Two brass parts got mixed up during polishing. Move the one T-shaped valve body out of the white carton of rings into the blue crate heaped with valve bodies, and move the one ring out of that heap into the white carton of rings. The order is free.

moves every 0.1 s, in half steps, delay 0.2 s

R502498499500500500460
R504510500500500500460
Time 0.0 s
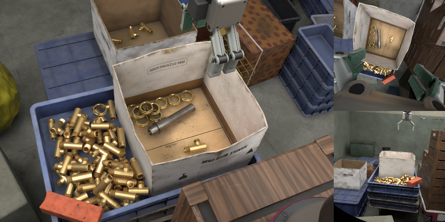C555 R526617371501600499537499407112

R507532501500500500460
R513560503500502500500
R515586503500504500460
R518600504501504502500
R520604503501504502500
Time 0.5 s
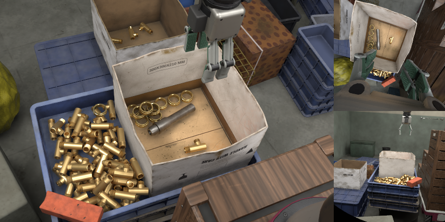C555 R528626372501600499536499407072

R521604505503506501500
R520606503502506499500
R520606503
R521606505501504502500
R519604506503506501500
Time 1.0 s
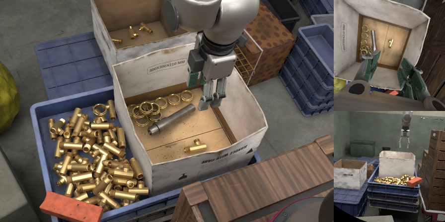C555 R532655373501600498532498405057

R519604506503506501500
R519604506501504502500
R518606504500504500500
R517598503502504499500
R513588503503504501500
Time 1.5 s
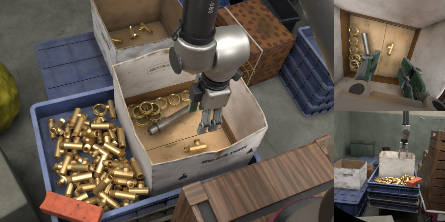C555 R537681374500600499529498404057

R508568503
R504546500
R503524501
R502508499500502500500
hold
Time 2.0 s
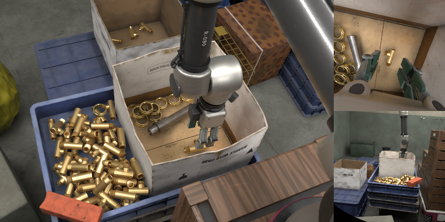C555 R539703375500600499526499403057

hold
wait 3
R502494499
hold
hold
hold
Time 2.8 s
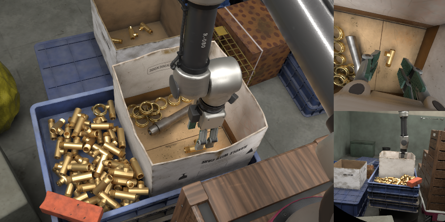C555 R539704375500600499525499403057

R497512499
R496528500
R496542500
R497548499
R499546498
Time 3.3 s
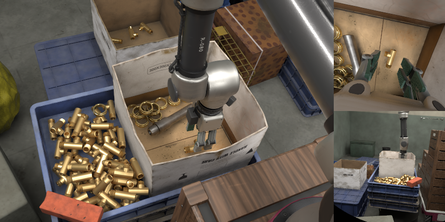C555 R539708375500600499525499403057

R500536500
R500524500
R502516499
R502508499
hold
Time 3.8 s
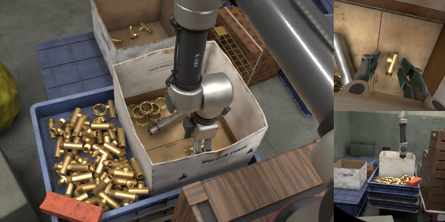C555 R538718375500600499525499403057

hold
R502496499500500500467
hold
hold
hold
hold
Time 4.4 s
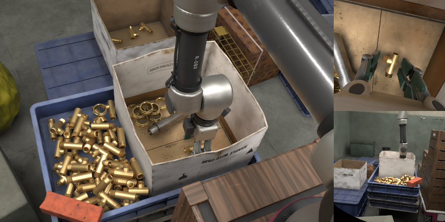C555 R538719375500600499525499403057

hold
hold
hold
hold
hold
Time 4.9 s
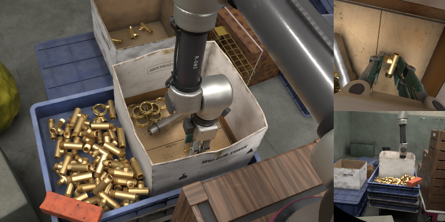C555 R538719375501600499525499403034

R500474500
R500448500
R497418499501504502500
R495398498500508500500
R489386497500512500500
R482386496498518501500
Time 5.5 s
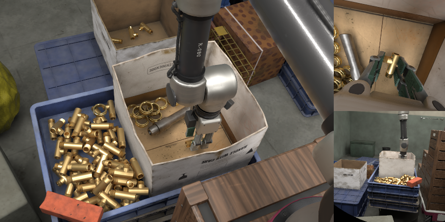C555 R538707374500600499523499403034

R473390496498520501500
R464394496500520500500
R453402492500520500500
R444410492497520499500
R432420490498520501500
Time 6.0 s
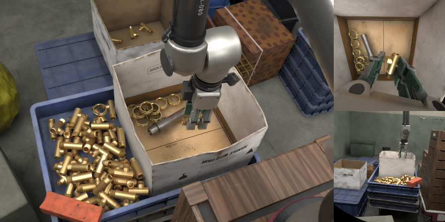C555 R531678374500600500507500400034

R418428488498520501500
R403442486498522501500
R395456488498522501500
R393472487498520501500
R390484487501520502500
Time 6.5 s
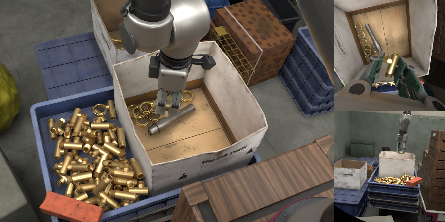C555 R513661371500600499490499400034

R387496486501522502500
R387506486499522503500
R390518487499520503500
R393528487499520503500
R399544487499520503500
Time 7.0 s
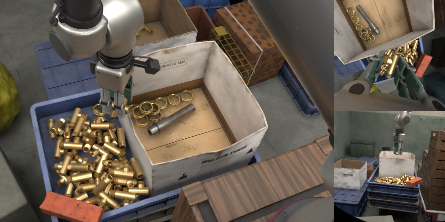C555 R481659368500600499470500405034

R407560489499522503500
R421576491501522502500
R436588492501520502500
R452598493499520503500
R466604495499522503500
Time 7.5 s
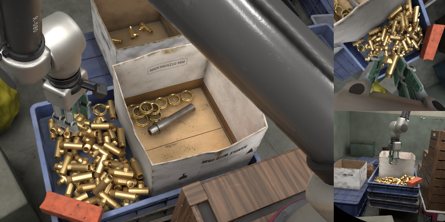C555 R459673365501600499454500411034

R480600497501518502500
R490590498501512502500
R496568500501508502500
R498546501
R500522500501502502500
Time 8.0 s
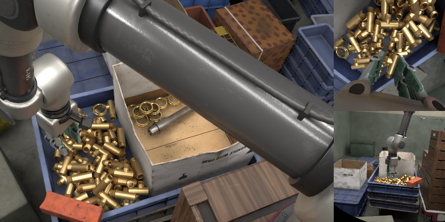C555 R451701364500600499440499420034

hold
hold
hold
R502500499
R504504500
R505506502
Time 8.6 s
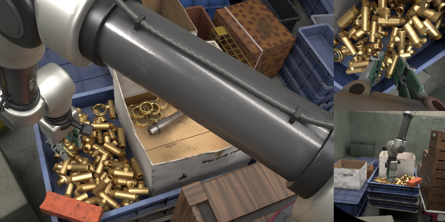C555 R451706364500600499438499421034

R506506504
R506504504
R505504504
R504504503
R503506501
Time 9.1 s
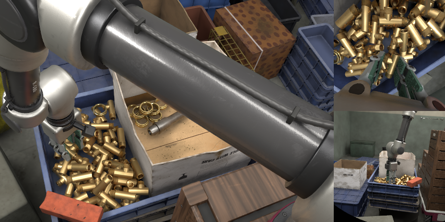C555 R452708364500600499438499421034

R502508499
R502492499
hold
hold
hold
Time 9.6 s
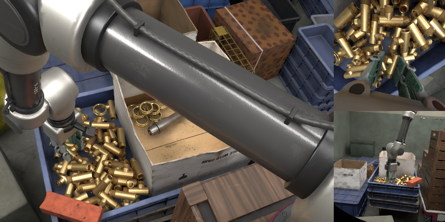C555 R452709365500600499438499421034

hold
hold
R502496499500500500515
hold
hold
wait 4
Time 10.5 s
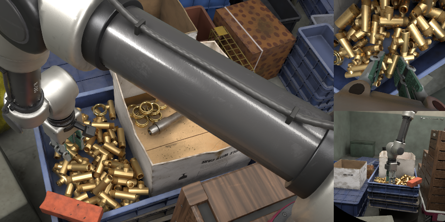C555 R452709365500600499438499421038

hold
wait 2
R502478499
R503460505
R509448522501502502500
R518452540500504500500
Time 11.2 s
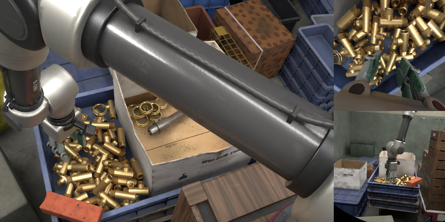C555 R452706365500600499438499421049

R524462551500516500500
R524476555501526497500
R525486557503532496500
R526490559503534496500
R527494558504534498500
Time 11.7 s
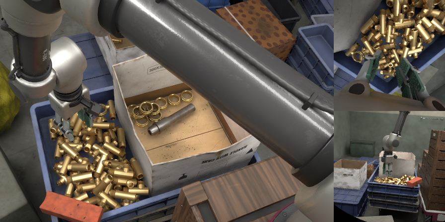C555 R456698377500600500428500430049

R526494559504534498500
R526496559502534499500
R523498558502534499500
R523508549503532496500
R517518538503528496500
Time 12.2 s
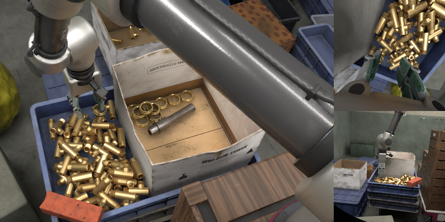C555 R463697392502600501410502456049

R511524521502520499500
R506522508502512499500
R503512501
hold
R502496499501500502500
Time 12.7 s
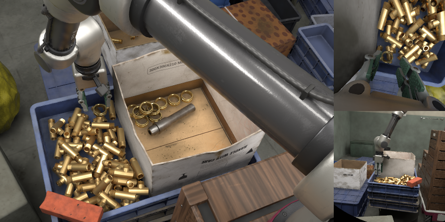C555 R466703399505600501404505474049

hold
hold
R505516502501500497500
R511536503
R513548503501500497500
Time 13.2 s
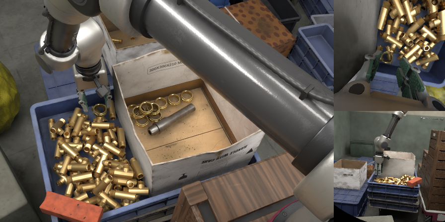C555 R466703399505600502403505474049

R508546503
R504538500
R503524501
R503508501
hold
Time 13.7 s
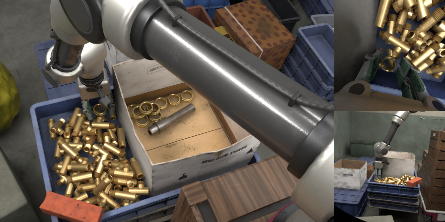C555 R468715400507600502404507474049

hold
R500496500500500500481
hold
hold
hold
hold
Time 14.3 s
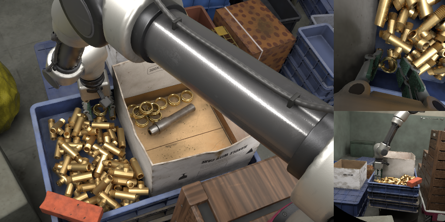C555 R468716400507600502404507474048

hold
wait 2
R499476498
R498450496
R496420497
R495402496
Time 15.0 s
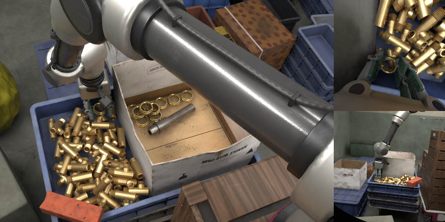C555 R467713400506600502404507474042

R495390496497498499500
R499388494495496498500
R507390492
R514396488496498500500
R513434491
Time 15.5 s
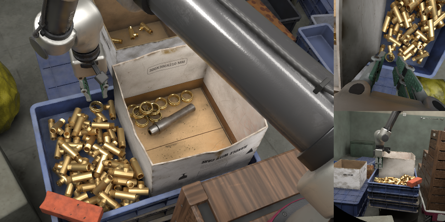C555 R466688399506600501404506472030

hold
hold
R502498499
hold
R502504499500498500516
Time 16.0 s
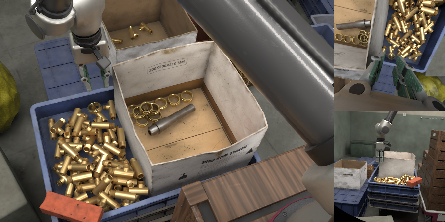C555 R468677398506600500404506472030

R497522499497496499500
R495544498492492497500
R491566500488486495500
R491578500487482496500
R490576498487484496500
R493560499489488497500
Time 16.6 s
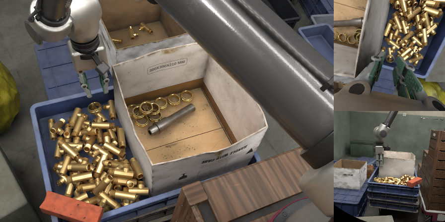C555 R467686398509599495406507466037

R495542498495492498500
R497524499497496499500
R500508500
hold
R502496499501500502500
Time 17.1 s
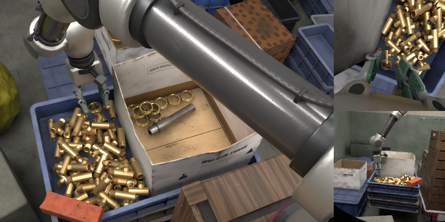C555 R465701397513598488410506456046

R502496499
hold
R503502501
R505518504
R506532508
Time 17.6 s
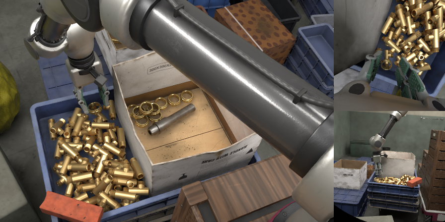C555 R465702398513598488410506456046

R505538509
R503538505
R503534501
R502526499
R500518500
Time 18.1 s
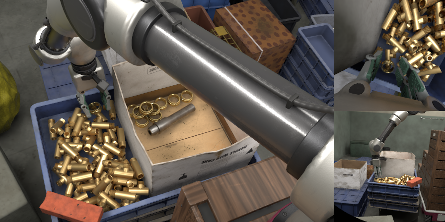C555 R465710399513598487410506456046

R500512500
hold
hold
R502496499500500500484
hold
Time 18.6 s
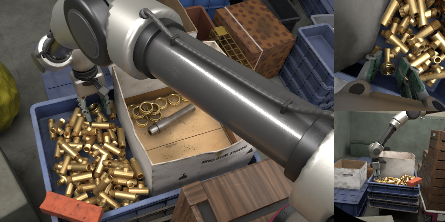C555 R465715399513598488410506456046

hold
hold
hold
hold
hold
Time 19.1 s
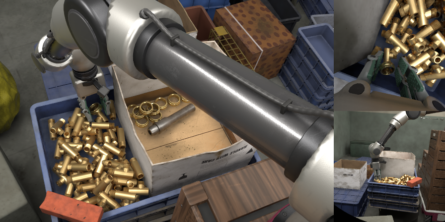C555 R465715399513598487410506456042

hold
R502494499
R502492499
R502490499
R502486499
R501482497
